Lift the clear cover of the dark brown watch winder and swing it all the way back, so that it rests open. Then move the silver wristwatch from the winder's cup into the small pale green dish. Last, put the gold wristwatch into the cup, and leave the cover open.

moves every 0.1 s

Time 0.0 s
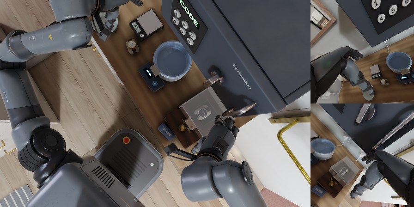C584 R540675243500600501568500573096t517487622i529606624m506607625r482607621e576650155 L479667330500600499432499427096t517513622i529394623m506393625r482393621e392674299

Lr500501500
R501500494 L502503497499502497500t500495502i499506501m500506500r501506500
R502500485 L504508492498506493500t500489502i499511501m500512500r501512500
R504500479 L505513487497510490500i499511501m500512500r501512500
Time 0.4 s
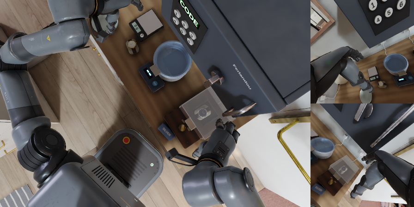C584 R541675239499600501568500573096t517487622i529606623m506607625r482607621e575650152 L480669328506600497427503431086t517505624i528403625m506401625r483402621e391678298

R506499477 L506515484496512488500t500489500i499512500m500512500r501512500
R508499478 L506515484496512487500t500490500i499510500m500511500r501510500
R510499480 L507516484496512486500t500491500i500504500m500505500r500505500
R512499481 L508517485496512486500t500496500i500503500m500504500r500504500
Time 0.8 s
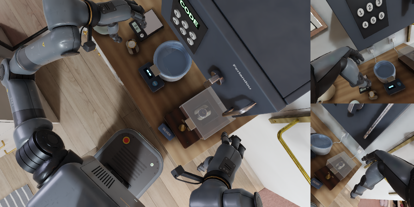C584 R544674230500600501568499573096t517487622i529606623m506607625r482607621e572649137 L484676321525596488418515445065t517494624i527413625m506412625r484412621e390695293

R512498481 L508517485496512486500t500497500i500502500m500501500
R512498480 L507517484496512487500t500490500i499507500m500504500
R512499480 L507517484496512487500t500498500i500501500m500501500
R512499481 L508516484496512486500t500491500i500505500m500504500
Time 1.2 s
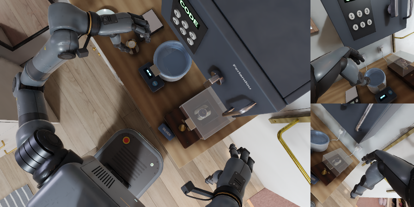C584 R550674221500600501568499573096t517487622i529606623m506607625r482607621e562644121 L488683313541588477414530459056t517488624i527417625m506415625r484414621e391710285

R511498482 L509517484495513486500t500505500i500497500m500499500
R508499487 L509517484496513487500
L509517483496512487500
R501500500 L511517483496512487500
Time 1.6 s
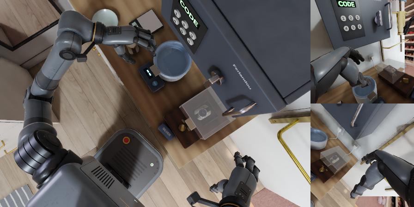C584 R552673217500600501568499573096t517487622i529606623m506607625r482607621e550638111 L492690305553576463415546473061t517492624i527415625m506414625r484414621e395723275

L512517483496513487500
L512517482496513487500
L511517480495512486500
L514518475496510488500
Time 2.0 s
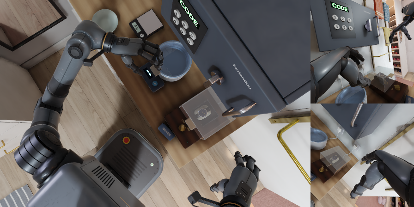C584 R552673217500600501568499573096t517487622i529606623m506607625r482607621e550638111 L498697296559562448423561485062t517492624i527414625m506414625r484414621e400731266

L520521467498507492500
L524524461499505495500
L525524459499504496500
L525522459499504496500
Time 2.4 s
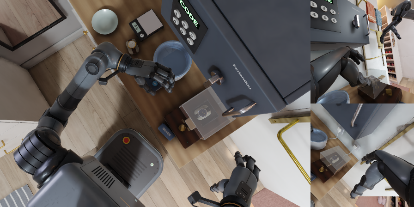C584 R553673217500600501568499573096t517487622i529606623m506607625r482607621e550638111 L508708279559556442427567489062t517492624i527414625m506414625r484414621e403737255

L525521459499504496500
L525521458499503496500e507508475
L526521458499503496500e508507475
L526520458499503497500e508506478
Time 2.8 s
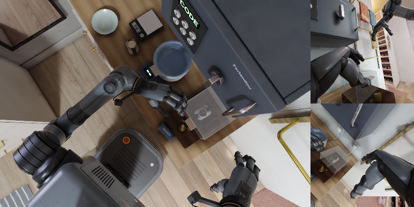C584 R552673217500600501568499573096t517487622i529606623m506607625r482607621e550638111 L519717260559551438430571492062t517492624i527414625m506414625r484414621e406741244

L526520458499503497500
L522518464499503497500
L517514472499502497500
L510508483500501498500e500500500
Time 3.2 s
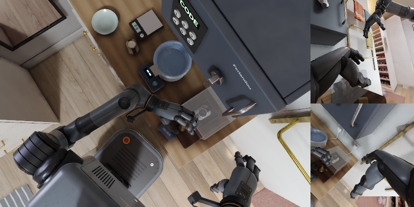C584 R553673217500600501568499573096t517487622i529606623m506607625r482607621e550638111 L528724245559547435433574493062t517492624i527414625m506414625r484414621e409742237

L504504493
hold
hold
L501500501
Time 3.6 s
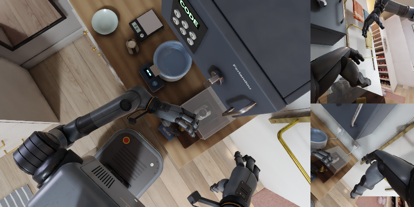C584 R552673217500600501568499573096t517487622i529606623m506607625r482607621e550638111 L529725245559548435433574494062t517492624i527414625m506414625r484414621e408742238

L511507505
L520513510e514500517
L523510513e514498525
L521504513t500499500i500502500m500503500r500503500e514498522
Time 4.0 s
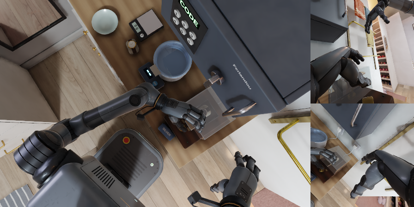C584 R553673217500600501568499573096t517487622i529606623m506607625r482607621e550638111 L536728248559548435433574494062t517492624i527414625m506414625r484414621e413742245

L515496511499499501500t500497500i500504500m500505500r500505500
L511489508500498501500t500494500i500504500m500505500
L509484507500496502500t500502500i500505500m500505500r500505500
L508482507500495503500i500505500m500505500r500505500
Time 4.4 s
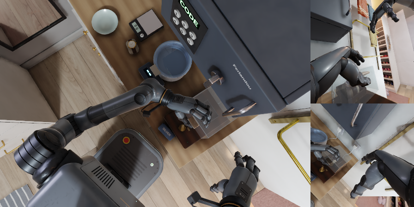C584 R552673217500600501568499573096t517487622i529606623m506607625r482607621e550638111 L542724253560549437432572491054t517491624i527420625m506420625r484420621e418741250

L508482507499495503500i500505500m500505500r500505500
L509483508499496503500i500505500m500505500r500505500
L510484509500496503500i500505500m500505500r500505500
L511484509500495502500i499506500m500505500r500505500
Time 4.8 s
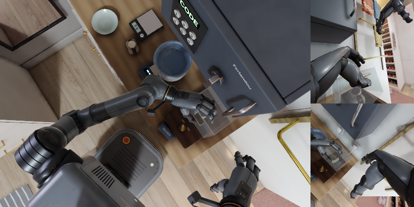C584 R553673217500600501568499573096t517487622i529606623m506607625r482607621e550638111 L546717257562551440429569486051t517494624i526426625m506427625r485426621e422741253

L513486509499495502500i499506500m500505500r500505500
L513487509499495503500i499506500m500505500r500505500
L514488509499495503500t500499500i500501500m500500499r501506500e512495510
L515490510499496503500t500494499i500503499m500501499
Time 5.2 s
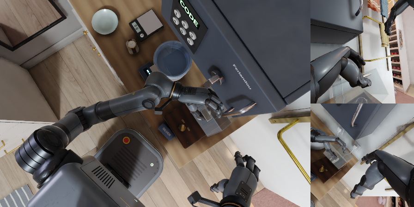C584 R553673217500600501568499573096t517487622i529606623m506607625r482607621e550638111 L552711261564553444427566480046t517494624i526431625m506431624r486433621e427739257

L515491511499496503500t500489500i500504499m500502500
L515492511500495502500t500491500i500505499m500503500r500503500e513495510
L517493511500495502500t500490499i499507499m500505500e513494511
L518494512499495503500t500491499i499507499m500506499e514492513
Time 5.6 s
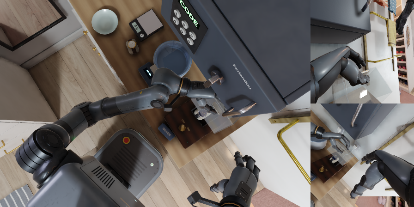C584 R552673217500600501568499573096t517487622i529606623m506607625r482607621e550638111 L559708266565555448426562474029t518482623i525438624m506435624r486436621e434737261

L521495514498494503500t500492499i499507499m500506499e515491514
L524496516498493504500t500493499e518491511
L526497518498492504500t500495499i500502500m500503500e520489512
L528499518498492504500t500495499m500502500r500502500e520488512
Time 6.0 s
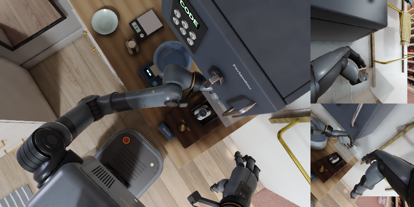C584 R553673217500600501568499573096t517487622i529606623m506607625r482607621e550638111 L570706273567558453426557465016t518473622i524443623m506440623r486437621e441732267

L528503518498493504500i500505500m500505500r501508500e519486514
L528506518498494504500t499497500m500505500r501511500e519485511
L526508517498495504500t499498500i499506499m500505500r501510500e519486509
L524510515498496504500t499497500i499506499m500504500r501507500e516485510
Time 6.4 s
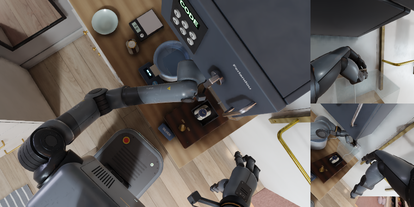C584 R552673217500600501568499573096t517487622i529606623m506607625r482607621e550638111 L582709281567560457426551457007t518470622i524446624m506445623r487447622e450726273

L521512513498496504500t499499500m500503500r500505500e514488507
L517512511499496503500t499500500i500503499r500503500e513491502
L514511509499497502500t499500500i500501499m500499500r500500499e510492503
L512510507499498502500t500501500i500499499m500497500r500497500e507491507
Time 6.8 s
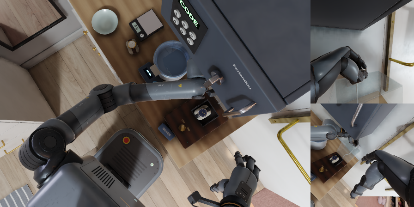C584 R553673217500600501568499573096t517487622i529606623m506607625r482607621e550638111 L589712286566562458426547452007t518470622i524445624m506447623r487449622e456720275

L506507504t500502500i500499500m500496500r500496500e503494505
Lt500503500i500498500m500496500r500496500e500498501
L499501499500500500500
Lm500499500
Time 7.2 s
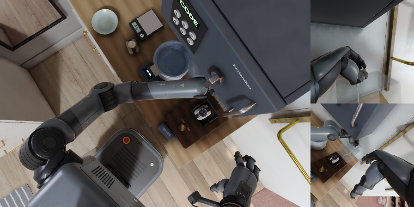C584 R552673217500600501568499573096t517487622i529606623m506607625r482607621e550638111 L590714287566563459426546452012t518471622i524443624m506442624r487445621e456719277

Lt500501500
L500500500
L500493500501500498500t500503501i500499500m500499500r500498500
L500481500503499495500
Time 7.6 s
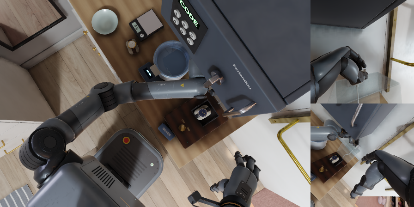C584 R553673217500600501568499573096t517487622i529606623m506607625r482607621e550638111 L591712287567562459427548452014t518472622i524442624m506442624r487444621e456719277

L490478493507497493500t500505501i500495500m500495500r500495500
L474487482512495495500t499505501i501489501m500490501r499492499e479524486
L461496474513492500500e470528483
L455498471512490505500t499509501i501488501m500488501r499490500e471526479
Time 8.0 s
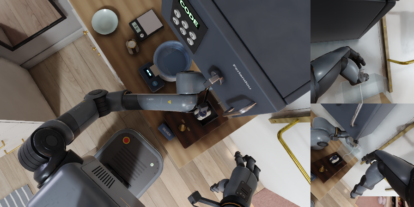C584 R553673217500600501568500573096t517487622i529606623m506607625r482607621e550638111 L581708281572564474432558455027t518477623i525433625m506433624r486437621e449727272

L454500471511490509500t499510501i501489500m500489500r499486500e475523476
L454504471511489511500t499507500r499487500e478519477
L459508474510490513500t500502500
L467511479507492515500
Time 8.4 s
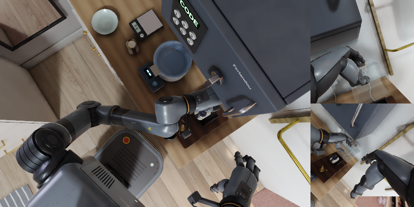C584 R552673217500600501568499573096t517487622i529606623m506607625r482607621e550638111 L560710269562578498430554454046t517485624i526423625m506422624r485422621e439735262

L474514484505493517500t500499500
L478518486505494518500e503498503
L479520485505494519500e504495509
L479521485504494518500e506493512
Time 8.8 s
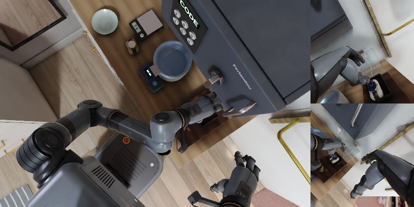C584 R553673217500600501568499573096t517487622i529606623m506607625r482607621e550638111 L549718263540591509423539450046t517485624i526422625m506422624r485422621e439735263

L481519487504495516500e507495507
L485516491503496513500e507498501
L491509494502497509500
L496504497
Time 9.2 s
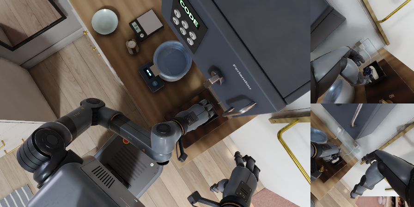C584 R553673217500600501568499573096t517487622i529606623m506607625r482607621e550638111 L543723259524596515420528447046t517485624i526422625m506422624r485422621e441734264

hold
hold
hold
L505508504500502501500
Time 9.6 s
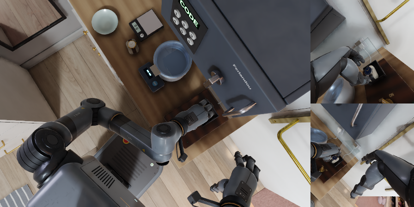C584 R552673217500600501568499573096t517487622i529606623m506607625r482607621e550638111 L543724259523596515420528447046t517485624i526422625m506422624r485422621e442734264

L509516507500503501500
L509518507
L506515505501501500500
L503513503
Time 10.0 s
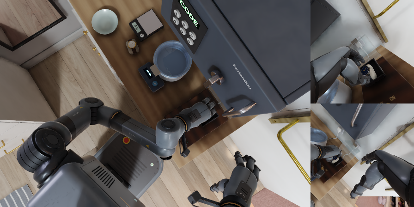C584 R553673217500600501568499573096t517487622i529606623m506607625r482607621e550638111 L546731262523596515418527449046t517485624i526422625m506422624r485422621e440734265

L502512501
L501507500
hold
hold
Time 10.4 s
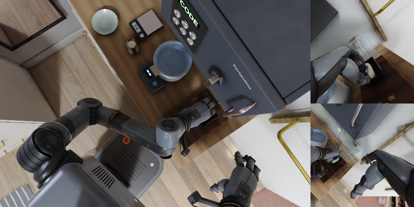C584 R553673217500600501568499573096t517487622i529606623m506607625r482607621e550638111 L547734262523596515418527449046t517485624i526422625m506422624r485422621e438734265

L500500500t500497500i500503500m500503500r500502500
Lt500491500i499509500m500508500r501508500
Lt500488500i499512500m500512500r501512500
Lt500489500i499508500m500511500r501511500
Lt500498499i500501499m500499499r500505500
